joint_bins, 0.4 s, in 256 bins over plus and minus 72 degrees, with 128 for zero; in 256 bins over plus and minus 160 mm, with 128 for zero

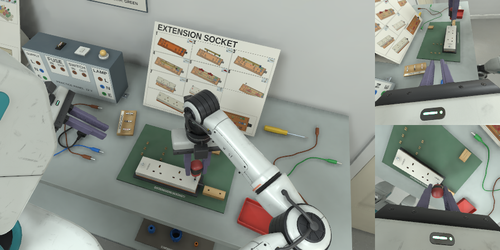R joints 86 40 -76 101 -91 102 32, 462 -183 98, 0 0 -100, 48 -88 0, 35. L joints 36 49 -27 112 -90 73 -32, 475 125 104, 24 -73 -64, -95 -31 0, 20. Torso joints 336. Camera 51 -293 821, 59 21 -78, 36 -93 3

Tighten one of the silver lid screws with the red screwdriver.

129 128 126 128 129 127 211 50 128 128 128 128 128 128 128 40 128
